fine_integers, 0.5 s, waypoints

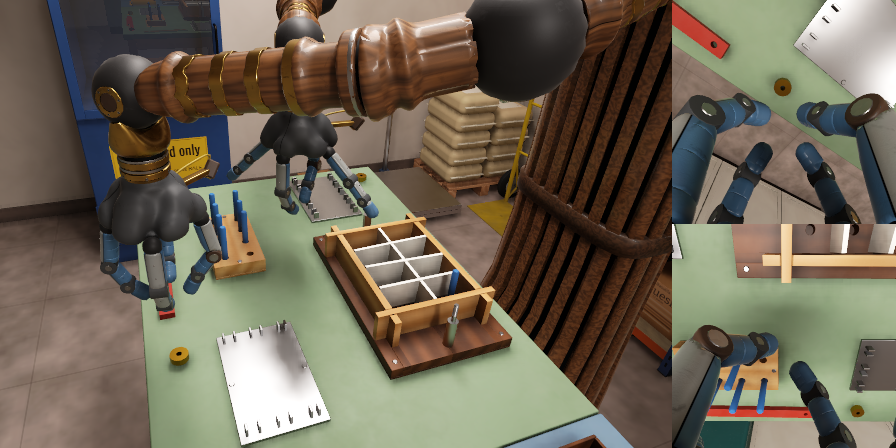R 590 -53 1011, 0 0 -100, 70 71 0, 24, tips 0 -22 179, 146 0 158, 0 22 179, -146 0 158. L 842 125 1007, -1 0 -100, -99 13 1, 41, tips 0 30 179, 31 0 179, 0 -30 179, -31 0 179. Base. Camera 829 722 1475, -32 -78 -53, -94 35 5
59016,-5303,101140,-11936,-29021,28,2365,0,-2164,17879,14555,40,15789,8,2161,17901,-14604,-31,15753,84163,12493,100677,20733,-23546,-112,4136,0,3047,17911,3068,2,17897,4,-3049,17879,-3077,15,17870,0,0,0

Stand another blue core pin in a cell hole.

67696,-13603,99675,-11978,-29055,66,2389,0,-2152,17877,14563,41,15780,8,2148,17902,-14733,-33,15702,84181,12469,100689,20727,-23541,-102,4127,0,3043,17915,3106,1,17913,5,-3056,17928,-3026,15,17899,3,-4,2
